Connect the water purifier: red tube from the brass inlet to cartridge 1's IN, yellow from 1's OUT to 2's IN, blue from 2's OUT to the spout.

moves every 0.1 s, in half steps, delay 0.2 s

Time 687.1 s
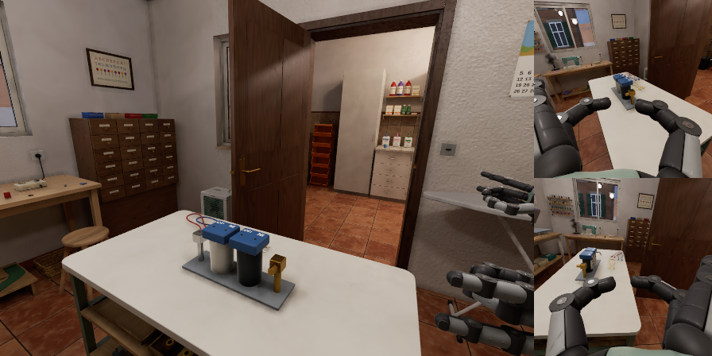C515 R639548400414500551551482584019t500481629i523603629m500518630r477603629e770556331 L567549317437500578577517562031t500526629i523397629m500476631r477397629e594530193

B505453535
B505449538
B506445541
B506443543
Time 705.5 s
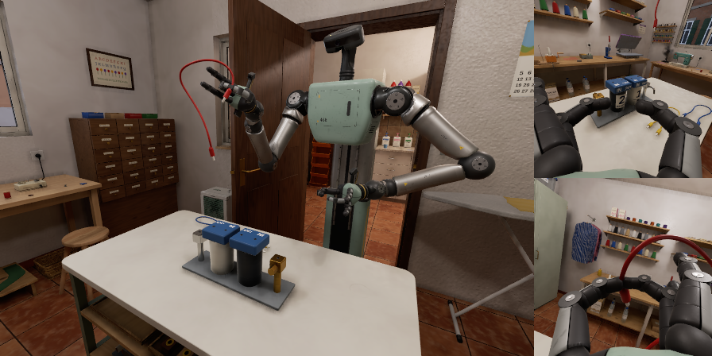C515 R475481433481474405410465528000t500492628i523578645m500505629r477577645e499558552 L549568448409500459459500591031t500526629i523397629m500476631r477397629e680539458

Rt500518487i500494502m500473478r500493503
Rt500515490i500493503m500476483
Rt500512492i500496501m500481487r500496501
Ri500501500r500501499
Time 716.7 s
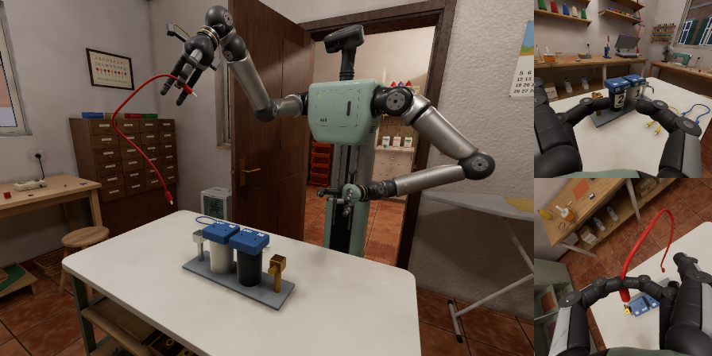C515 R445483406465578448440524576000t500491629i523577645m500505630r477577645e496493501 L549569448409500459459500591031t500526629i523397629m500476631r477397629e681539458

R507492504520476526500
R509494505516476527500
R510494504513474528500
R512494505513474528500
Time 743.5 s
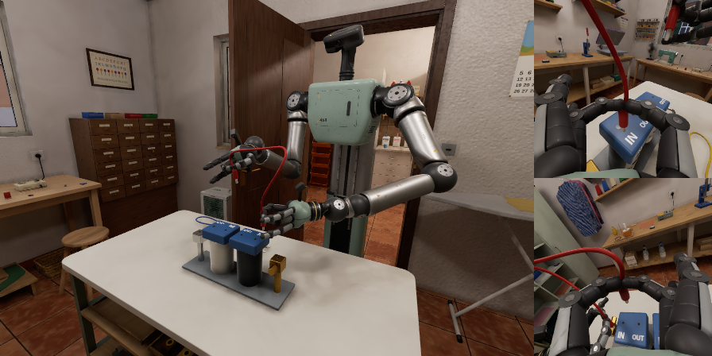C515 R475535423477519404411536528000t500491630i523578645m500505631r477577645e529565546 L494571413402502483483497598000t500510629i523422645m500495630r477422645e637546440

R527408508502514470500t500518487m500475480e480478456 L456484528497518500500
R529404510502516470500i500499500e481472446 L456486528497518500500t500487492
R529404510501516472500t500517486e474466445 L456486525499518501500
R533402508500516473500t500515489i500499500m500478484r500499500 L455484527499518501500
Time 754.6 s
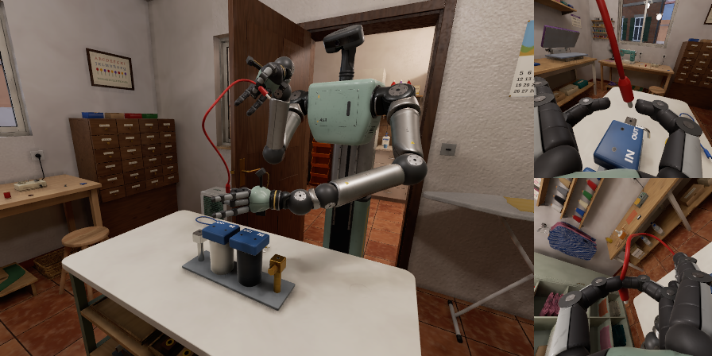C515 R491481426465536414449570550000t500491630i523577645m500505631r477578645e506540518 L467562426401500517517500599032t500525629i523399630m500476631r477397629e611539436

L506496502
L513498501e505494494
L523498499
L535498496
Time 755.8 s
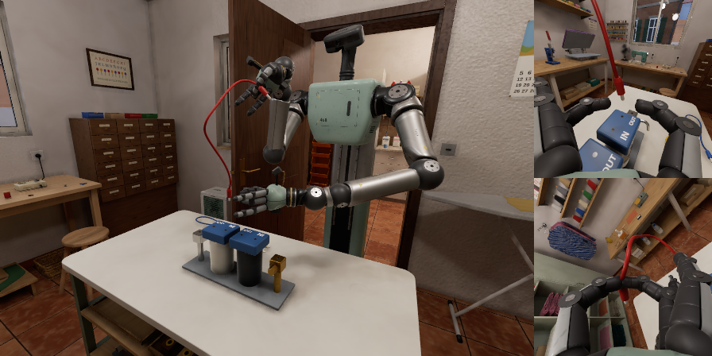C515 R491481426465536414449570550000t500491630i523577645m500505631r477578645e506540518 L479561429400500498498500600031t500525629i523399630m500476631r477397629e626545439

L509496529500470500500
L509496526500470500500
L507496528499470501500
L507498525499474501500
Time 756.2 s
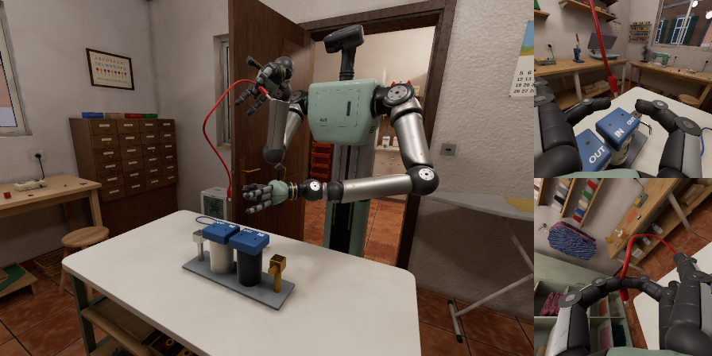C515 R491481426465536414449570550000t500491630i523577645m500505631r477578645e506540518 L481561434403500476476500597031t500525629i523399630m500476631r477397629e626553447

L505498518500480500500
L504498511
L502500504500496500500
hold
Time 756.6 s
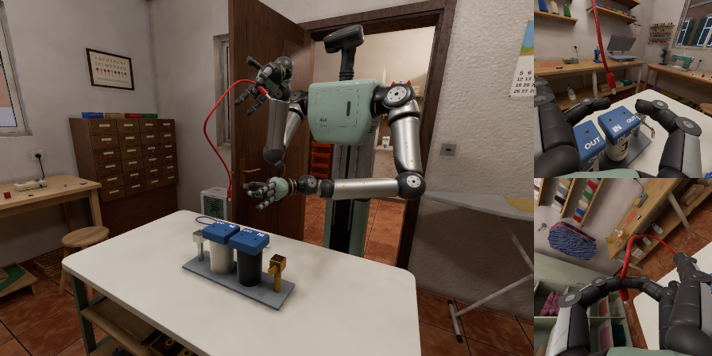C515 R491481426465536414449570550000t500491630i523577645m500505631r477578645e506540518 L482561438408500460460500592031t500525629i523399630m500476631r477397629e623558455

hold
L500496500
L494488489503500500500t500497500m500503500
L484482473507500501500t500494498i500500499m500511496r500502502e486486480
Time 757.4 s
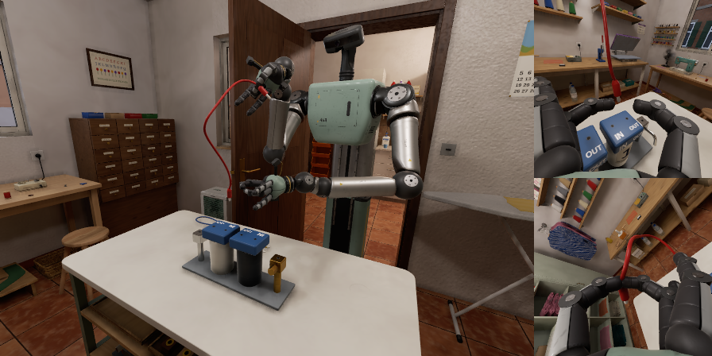C515 R491481426465536414449570550000t500491630i523577645m500505631r477578645e506540518 L478557430409502459459494591023t500522628i523401632m500482629r477397629e619555451

L474496487501500501500r500499499
L481496494r500498498
L491498498i500498498
hold
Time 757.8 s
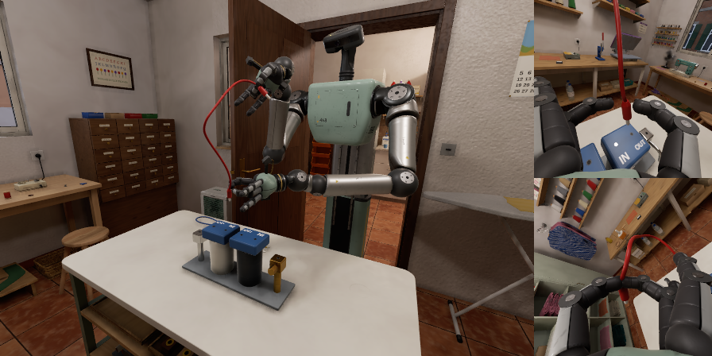C515 R491481426465536414449570550000t500491630i523577645m500505631r477578645e506540518 L471556424408503460460491591024t500522629i523400631m500480631r477399631e613553450

hold
hold
hold
L499500504t500498500m500502500r500498498
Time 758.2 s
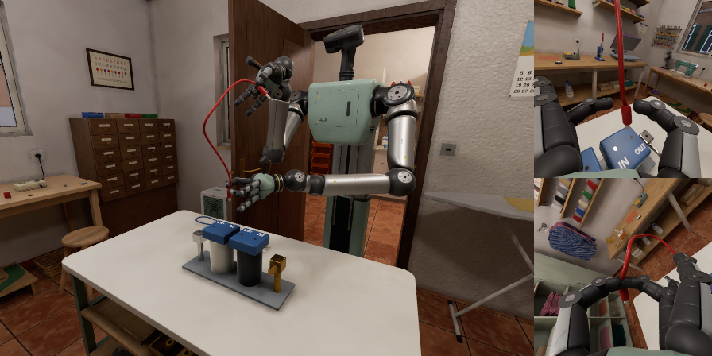C515 R491481426465536414449570550000t500491630i523577645m500505631r477578645e506540518 L470555423408503460460491591025t500522629i523401632m500480631r477399631e613553450

Lt500495500m500505500
Lt500495500m500505500
L500498503t500496500m500505500
Lt500497500m500505500
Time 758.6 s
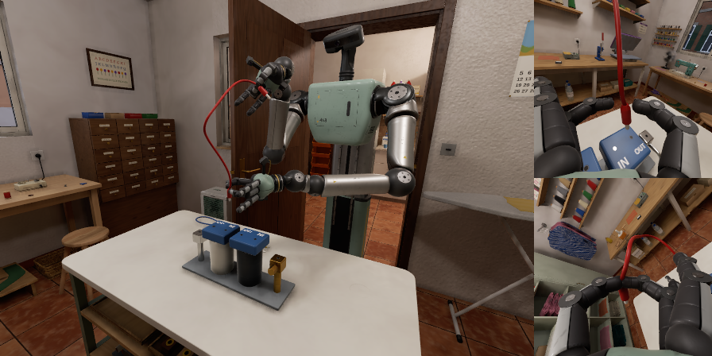C515 R491481426465536414449570550000t500491630i523577645m500505631r477578645e506540518 L470556424408503460460491591020t500520629i523401632m500482631r477400631e613553450

L500498503t500497500m500505500
Lt500497500m500505500
Lt500496500m500505500
Lt500496500m500505500
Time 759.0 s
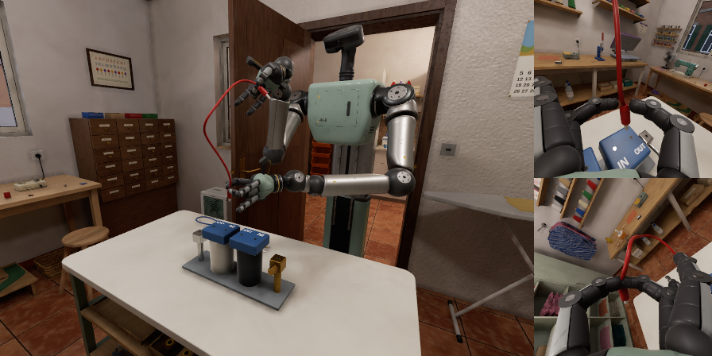C515 R491481426465536414449570550000t500491630i523577645m500505631r477578645e506540518 L470556424408503460460491591010t500516629i523401632m500488631r477400631e613553450

Lt500498500m500505500
Lt500496497m500507496r500498498
Lt500488492i500500499m500519487r500501500
Lt500481487i500503502m500527477r500504503
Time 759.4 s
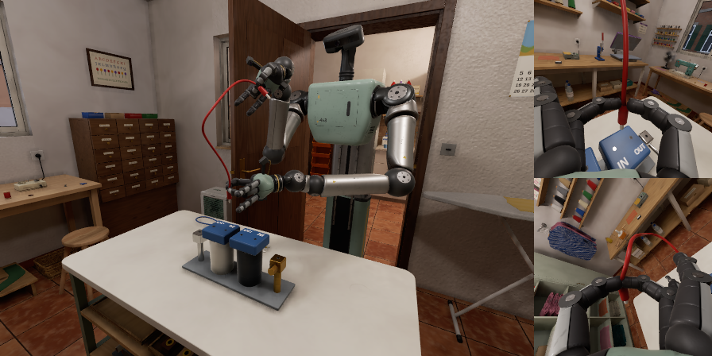C515 R491481426465536414449570550000t500491630i523577645m500505631r477578645e506540518 L470556424408503460460491591005t500514630i523401632m500491632r477400631e612553450

Lt500480485i500505504m500529474r500506504
Lt500482487i500505504m500527477r500505504
Lt500486491i500505504m500522484r500505503
Lt500489493m500518488
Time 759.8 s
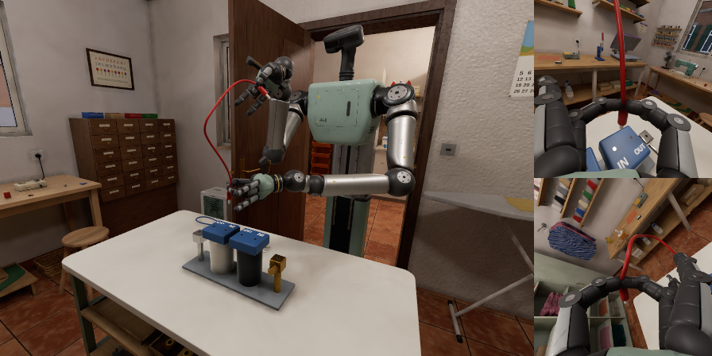C515 R491481426465536414449570550000t500491630i523577645m500505631r477578645e506540518 L470556424408503460460491591000t500511628i523407637m500494629r477408638e613553450

hold
Lr500504502
Lm500519487r500506503
Lr500506503
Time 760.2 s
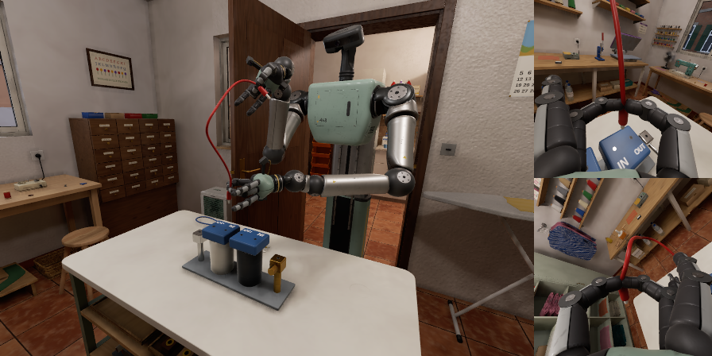C515 R491481426465536414449570550000t500491630i523577645m500505631r477578645e506540518 L470556424408503460460491591000t500511628i523411640m500494630r477412640e613553450

Lt500488493r500505503
Lr500505502
hold
Lr500502501
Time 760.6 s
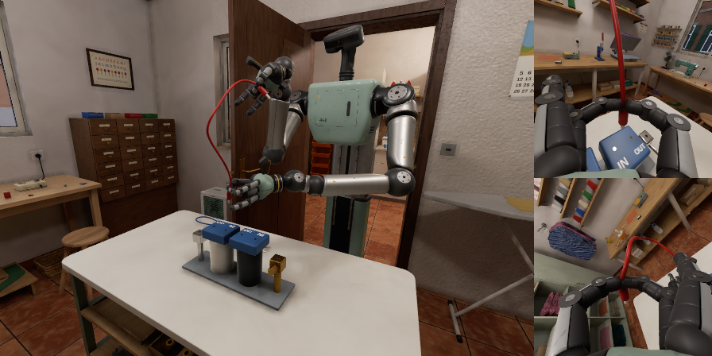C515 R491481426465536414449570550000t500491630i523577645m500505631r477578645e506540518 L470556424408503460460491591000t500511628i523411640m500494630r477418644e613553450

Lr500501500
hold
hold
hold
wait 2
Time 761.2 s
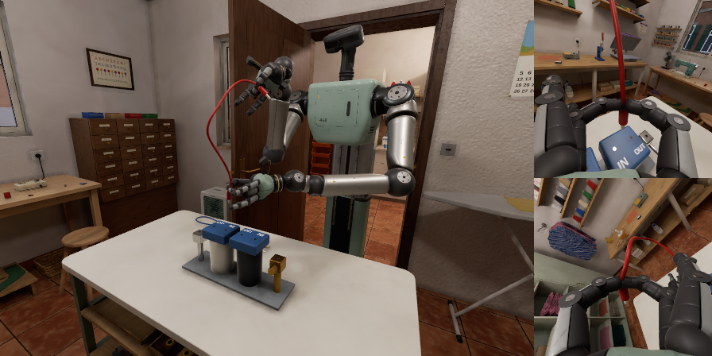C515 R491481426465536414449570550000t500491630i523577645m500505631r477578645e506540518 L470556424408503460460491591000t500511628i523411640m500494630r477423645e613553450

hold
hold
hold
hold
hold
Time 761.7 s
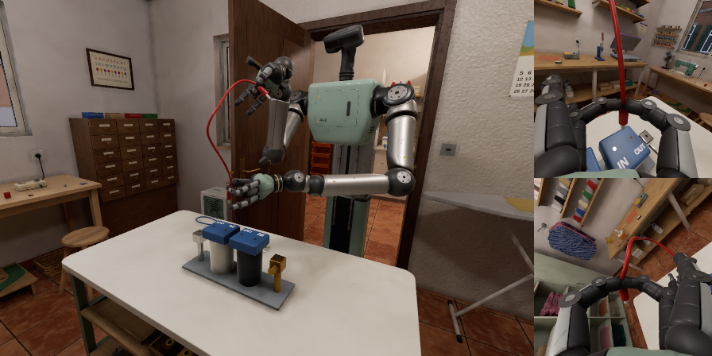C515 R491481426465536414449570550000t500491630i523577645m500505631r477578645e506540518 L470556424408503460460491591000t500511628i523411640m500494630r477422645e613553450

hold
hold
hold
hold
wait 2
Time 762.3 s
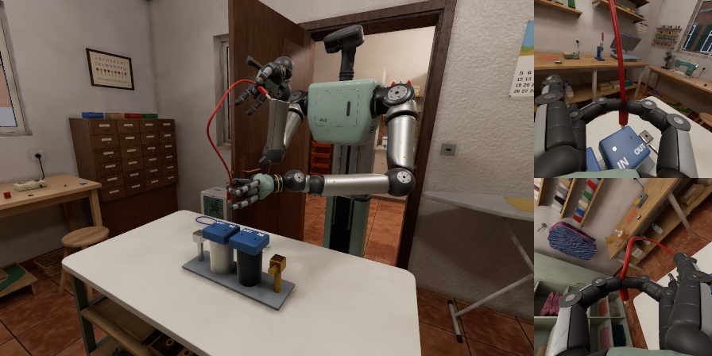C515 R491481426465536414449570550000t500491630i523577645m500505631r477578645e506540518 L470556424408503460460491591000t500511628i523411640m500494630r477422645e613553450

hold
hold
hold
hold
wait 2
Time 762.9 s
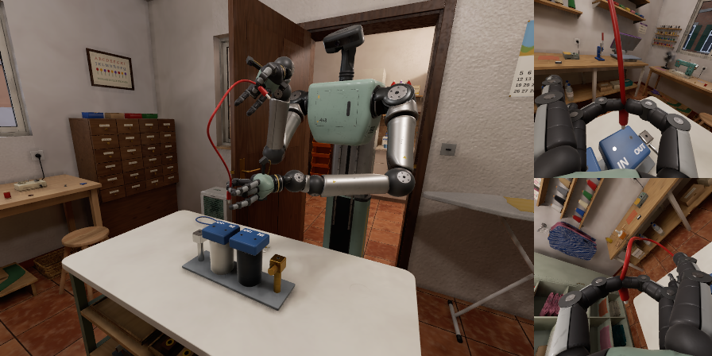C515 R491481426465536414449570550000t500491630i523577645m500505631r477578645e506540518 L470556424408503460460491591000t500511628i523411640m500494630r477422645e613553450

hold
hold
hold
hold
hold
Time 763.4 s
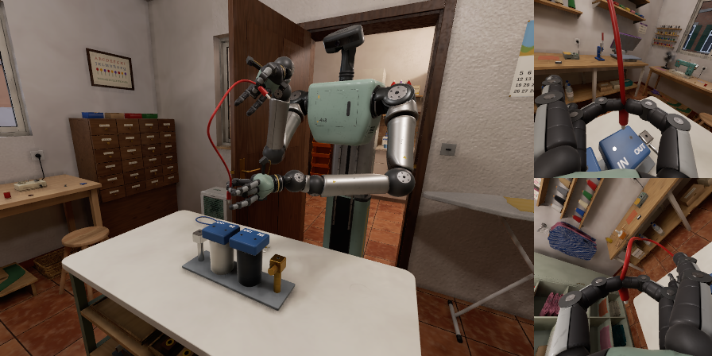C515 R491481426465536414449570550000t500491630i523577645m500505631r477578645e506540518 L470556424408503460460491591000t500511628i523411640m500494630r477422645e613553450

hold
hold
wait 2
Re514502496
hold
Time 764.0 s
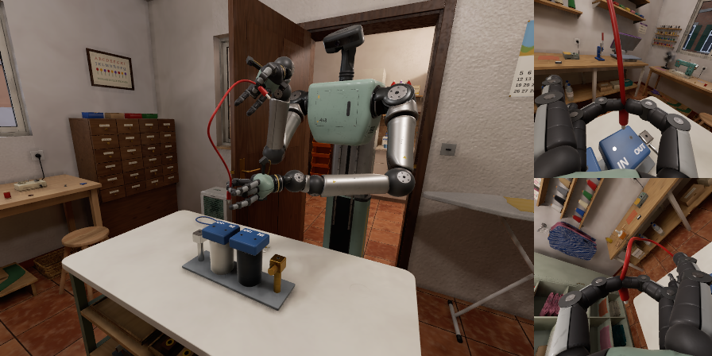C515 R491481426465536414449570550000t500491630i523577645m500505631r477578645e506540518 L470556424408503460460491591000t500511628i523411640m500494630r477422645e613553450

Re519502493
hold
R500502503e515502495
R495520503500498503500e513516509 L510504498
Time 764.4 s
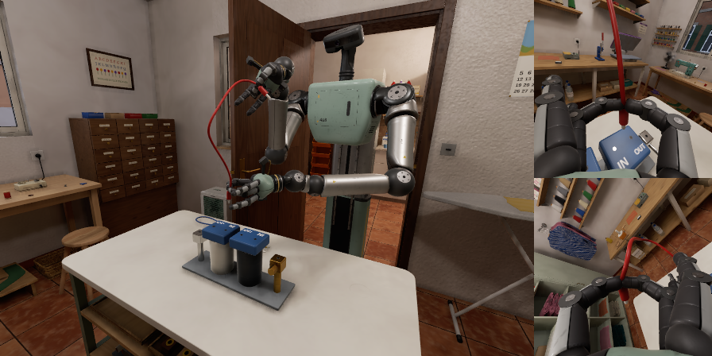C515 R491481426465536414449570550000t500491630i523577645m500505631r477578645e510541517 L470556424408503460460491591000t500511628i523411640m500494630r477422645e613553450

R487546502502494507500e513534528 L519510493
R479574503504490511500 L532514488499500499500
R473594503507488514500 L540516482
R473602503509486516500 L544518480e538496488
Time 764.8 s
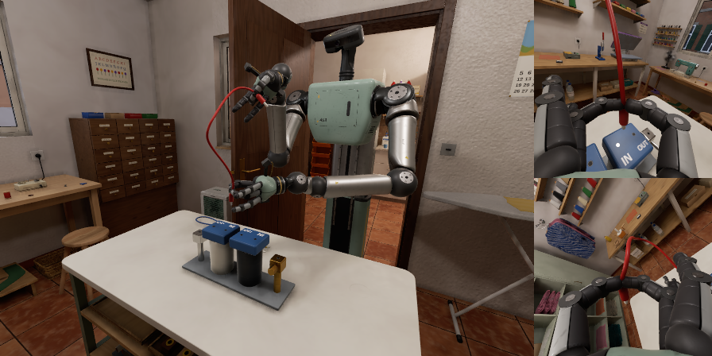C515 R488491426467536413444567549000t500491630i523577645m500505631r477578645e514548522 L473558422408503460460491591000t500511629i523411640m500494630r477422645e616553450

R473602503512484519500 L546518482e539494486
R473604503513484522500e533532538 L547518483e539494489
R473604503511482523500t500515489m500478483e511528542 L547518483499500499500
R471602506510480525500r500499500e493524547 L544516483
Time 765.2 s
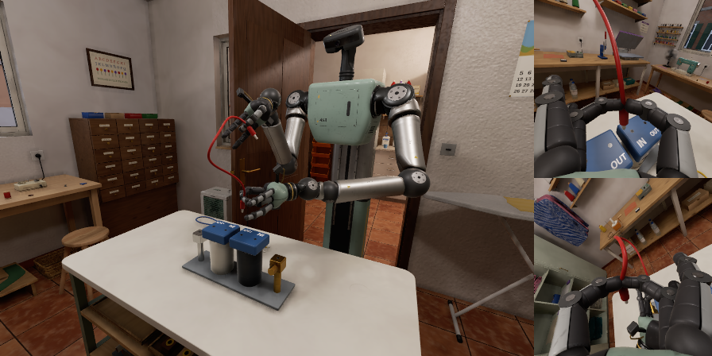C515 R482514426472539412430554546000t500491630i523577645m500505631r477578645e524557532 L483562417408503460460492591000t500511629i523411640m500494630r477422645e626553447

R471602506507480525500t500514490m500480485e481524558 L544516483
R475598504503480527500e473524567 L544516483
R479594503499480528500e470522570 L547518483497500500500
R482584503495482527500t500515489m500478483r500501500e476518567 L546518482
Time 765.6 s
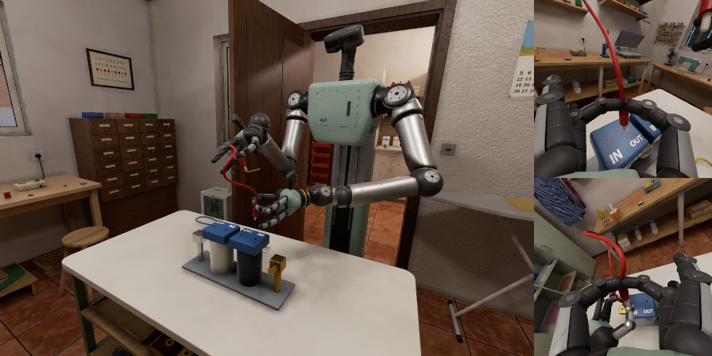C515 R476537426478539411414536537000t500491630i523577645m500505631r477577645e521563544 L493567413408504460460492591000t500511629i523411640m500494630r477422645e635551446

R485578502490484526500t500518486m500475479 L544518480
R487572502485484526500t500515489i500499500m500478483r500499500 L544522480499500499500
R489564501482486527500 L543524479
R489558498480490525500t500516488m500476481r500499500 L537526479
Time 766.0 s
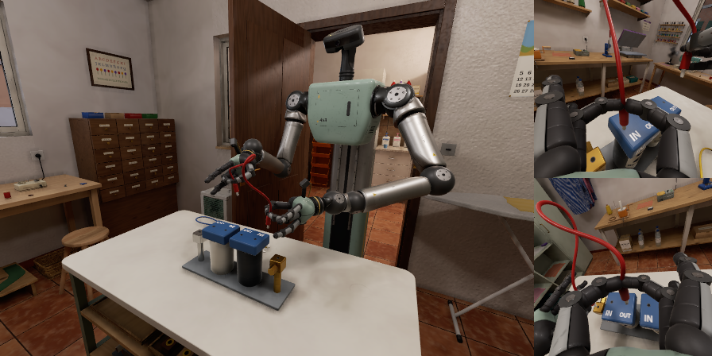C515 R473555426483529406405519523000t500491630i523577645m500505631r477577645e517567558 L503571409408504460460494591000t500511629i523411640m500494630r477422645e643550445

R491556495479490524500 L533532478
R495554490479490524500t500514490m500480485 L521538479499500499500
R496552489482492524500t500515489i500501500m500478483r500501500 L510542482
R496538489487496518500t500518486m500475479 L499532489
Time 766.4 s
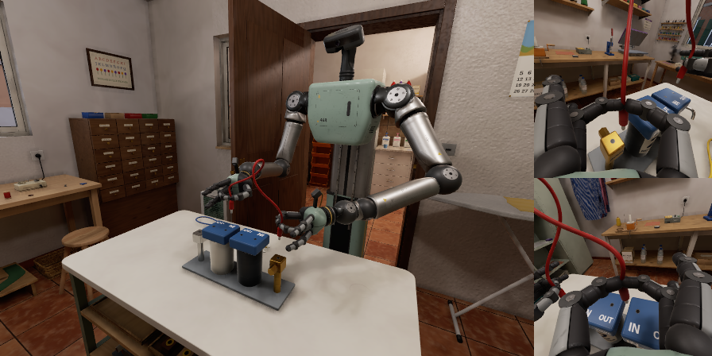C515 R471567424487512402401504513000t500491630i523576645m500505631r477576645e516567563 L510578404408504460460495591000t500511629i523411640m500495630r477422645e646549446

R499520492492498512500t500520484m500472475 L496518496
R501506496 L497504500
R503500500499498501500t500517487i500497501m500476480r500497501
Rt500514490m500480485
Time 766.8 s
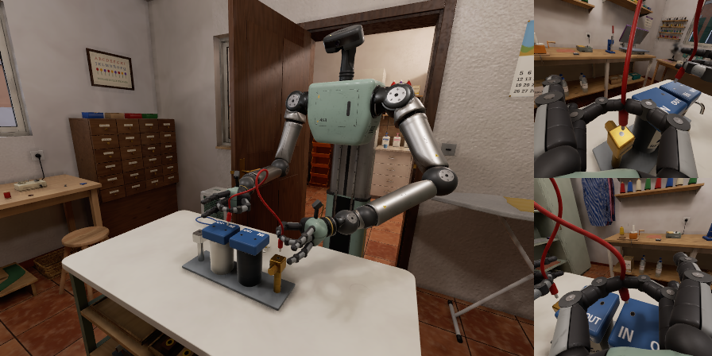C515 R471573422489504401401495511000t500491630i523577645m500505631r477577645e515567561 L509584402408504460460495591000t500511629i523411640m500495630r477422645e644551447

R500498503i500499500r500499500 L500498503
Ri500501500r500501500
Rr500502499
hold
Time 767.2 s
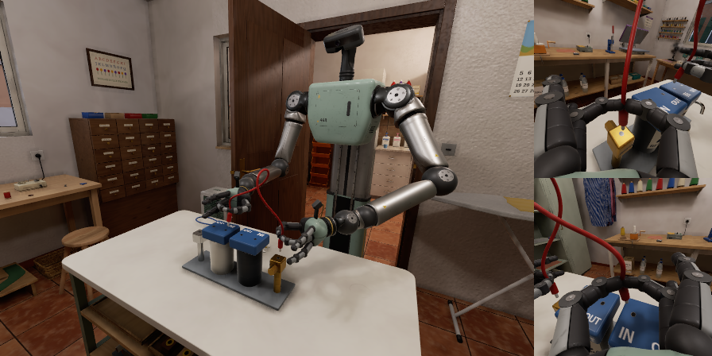C515 R471573422489504401401495510000t500491630i523576646m500505631r477575646e515567561 L509584402408504460460495591000t500511629i523411640m500495630r477422645e644551447

hold
hold
hold
hold
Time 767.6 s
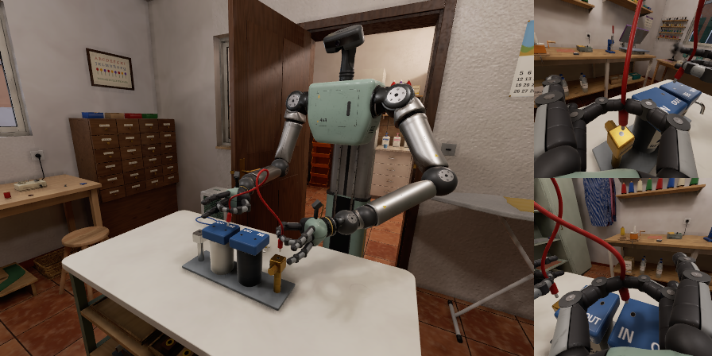C515 R471573422489504401401495510000t500491630i523577646m500505631r477577645e515567561 L509584402408504460460495591000t500511629i523411640m500495630r477422645e644551447

hold
hold
hold
hold
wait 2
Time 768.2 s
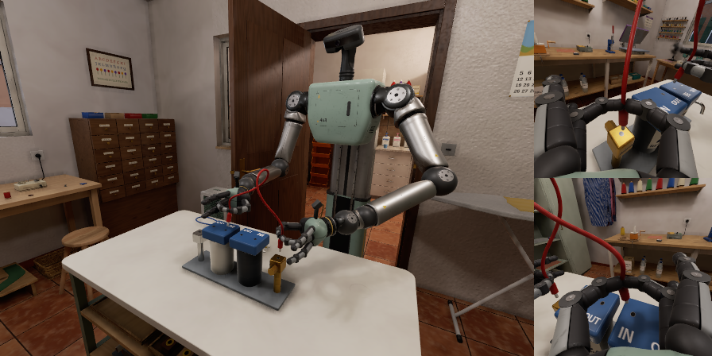C515 R471573422489504401401495510000t500491630i523577646m500505631r477577645e515567561 L509584402408504460460495591000t500511629i523411640m500495630r477422645e644551447

hold
hold
hold
hold
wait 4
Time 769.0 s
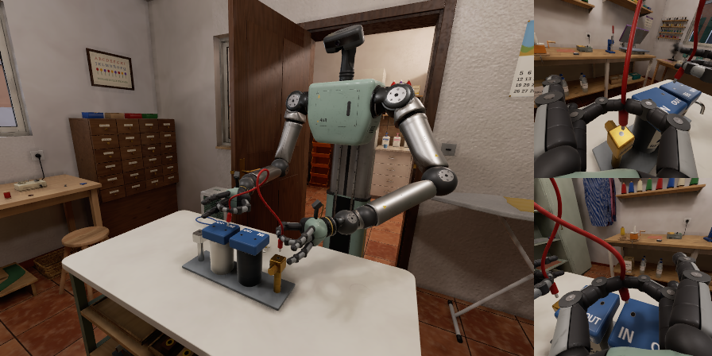C515 R471573422489504401401495510000t500491630i523577646m500505631r477577645e515567561 L509584402408504460460495591000t500511629i523411640m500495630r477422645e644551447

hold
hold
hold
hold
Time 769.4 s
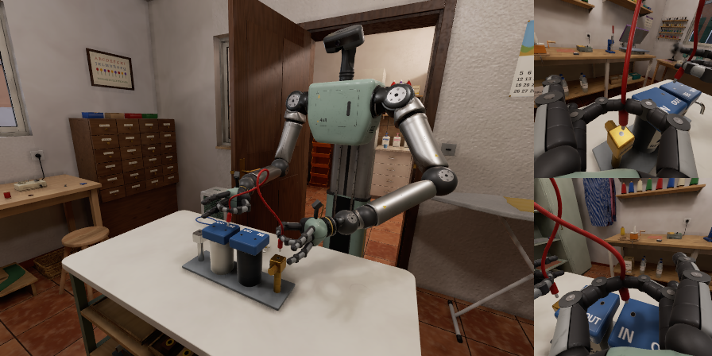C515 R471573422489504401401495510000t500491630i523577646m500505631r477577645e515567561 L509584402408504460460495591000t500511629i523411640m500495630r477422645e644551447

hold
hold
hold
hold
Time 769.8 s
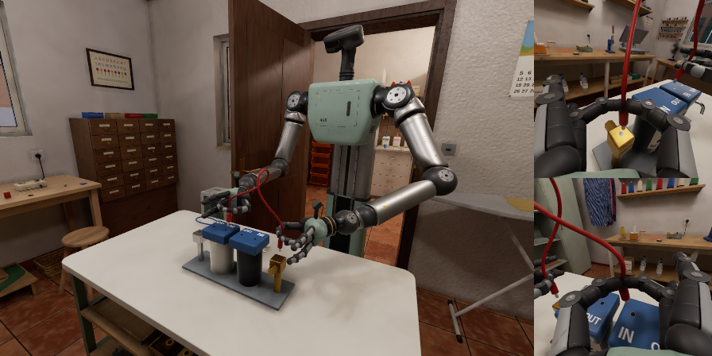C515 R471573422489504401401495510000t500491630i523577646m500505631r477577645e515567561 L509584402408504460460495591000t500511629i523411640m500495630r477422645e644551447

hold
hold
hold
hold
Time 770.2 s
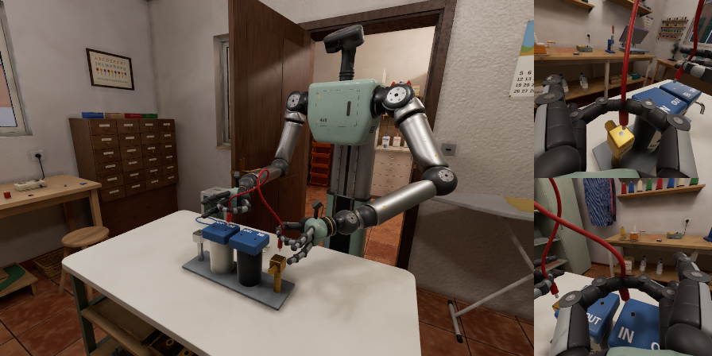C515 R471573422489504401401495510000t500491630i523577646m500505631r477577645e515567561 L509584402408504460460495591000t500511629i523411640m500495629r477422645e644551447

hold
hold
hold
hold
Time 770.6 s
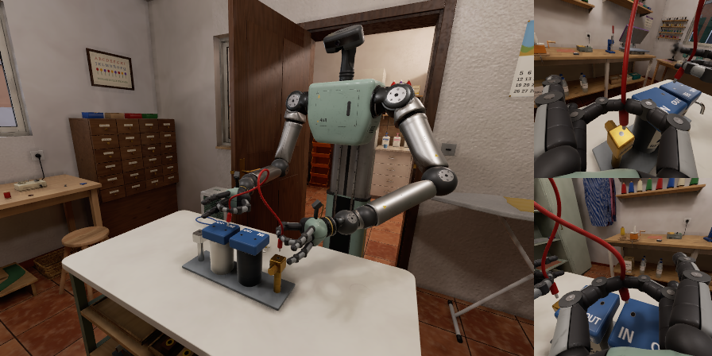C515 R471573422489504401401495510000t500491630i523577646m500505631r477577645e515567561 L509584402408504460460495591000t500511629i523411640m500495629r477422645e644551447

hold
hold
hold
hold
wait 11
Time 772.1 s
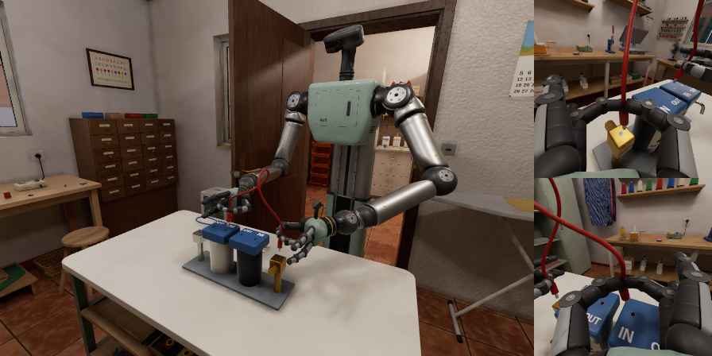C515 R471573422489504401401495510000t500491630i523577646m500505631r477577645e515567561 L509584402408504460460495591000t500511629i523411640m500495629r477422645e644551447

hold
hold
hold
hold
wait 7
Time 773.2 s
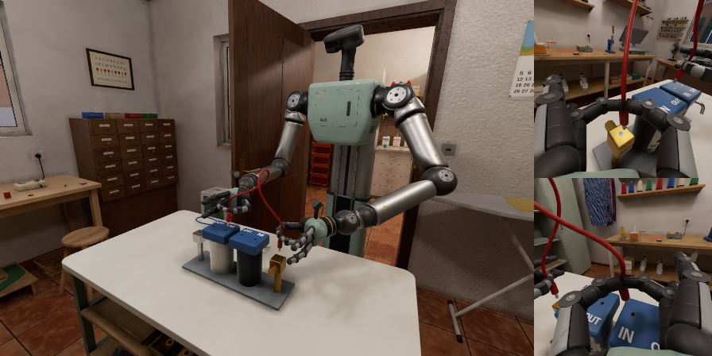C515 R471573422489504401401495510000t500491630i523577646m500505631r477577645e515567561 L509584402408504460460495591000t500511629i523411640m500495629r477422645e644551447

hold
hold
hold
hold
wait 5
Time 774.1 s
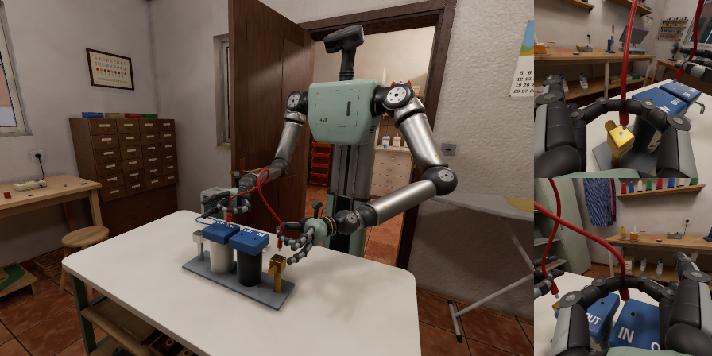C515 R471573422489504401401495510000t500491630i523577646m500505631r477577645e515567561 L509584402408504460460495591000t500511629i523411640m500495629r477422645e644551447

hold
hold
hold
hold
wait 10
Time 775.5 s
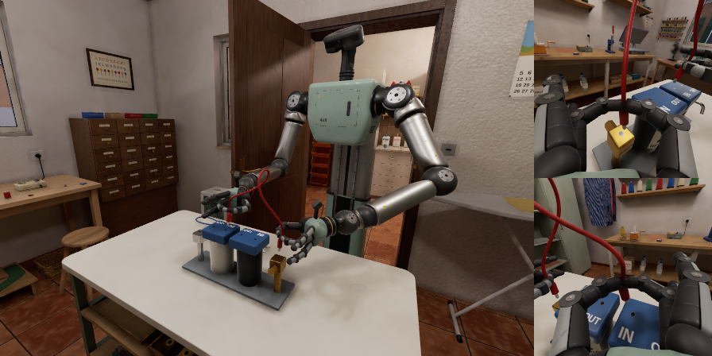C515 R471573422489504401401495510000t500491630i523577646m500505631r477577645e515567561 L509584402408504460460495591000t500511629i523411640m500496629r477422645e644551447

hold
hold
hold
Lm500518488
hold
hold
Lt500487492
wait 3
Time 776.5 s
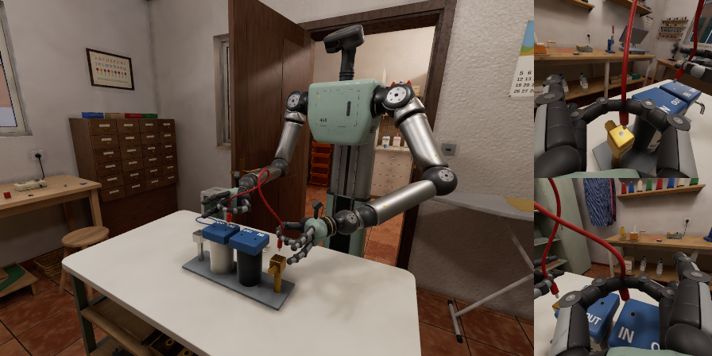C515 R471573422489504401401495510000t500491630i523577646m500505631r477577645e515567561 L509584402408504460460495591000t500511629i523411640m500496629r477422645e644551447

hold
hold
hold
hold
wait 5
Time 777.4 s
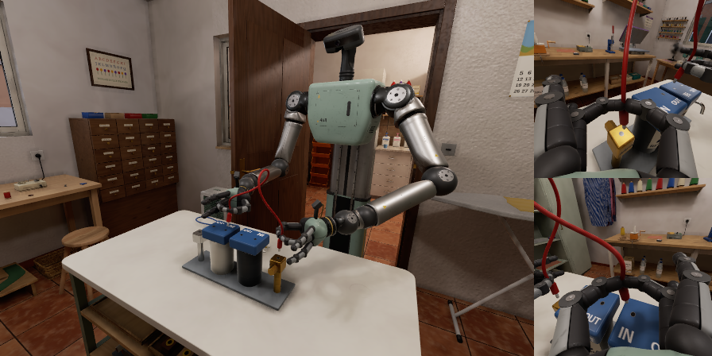C515 R471573422489504401401495510000t500491630i523577646m500505631r477577645e515567561 L509584402408504460460495591000t500511629i523411640m500496629r477422645e644551447

hold
hold
hold
hold
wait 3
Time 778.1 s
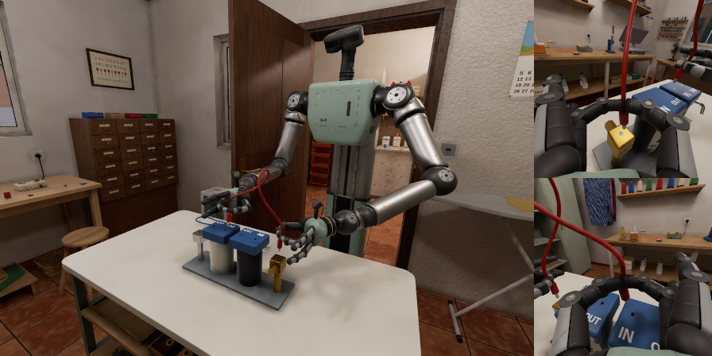C515 R471573422489504401401495510000t500491630i523577646m500505631r477577645e515567561 L509584402408504460460495591000t500511629i523411640m500496629r477422645e644551447

hold
hold
hold
hold
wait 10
